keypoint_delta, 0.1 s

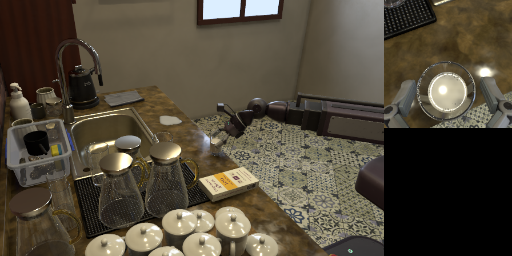R 87 605 1019, -76 65 -7, -9 0 100, 70. Camera 1454, 1 48 88, 100 -1 0

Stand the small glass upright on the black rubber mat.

R501499500496499529501499471
